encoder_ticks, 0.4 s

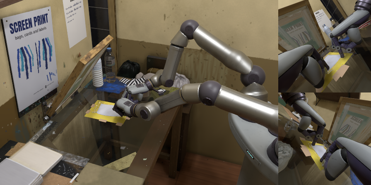R joints 25 46 116 -32 -49 -11, 608 -376 12, 50 9 -86, 85 16 51, 0, tips 24 49 88, 22 52 137, 6 36 98, -11 31 89. L joints -34 82 63 -26 -19 3, 650 -295 26, 30 -39 -87, -52 69 -50, 0, tips 24 -49 88, 22 -52 137, 6 -36 99, -11 -31 88. Camera 734 866 895, -13 -83 -54, -99 16 0
2332,2566,3369,1678,1487,1921,0,24,49,88,22,52,137,6,36,98,-11,31,89,1657,2985,2768,1748,1836,2083,0,24,-49,88,22,-52,137,6,-36,99,-11,-31,88

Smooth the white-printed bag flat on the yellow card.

2333,2568,3368,1678,1487,1920,0,23,49,88,22,49,136,5,36,98,-11,31,88,1659,3003,2758,1757,1827,2073,0,23,-48,89,23,-52,137,5,-36,99,-11,-31,88
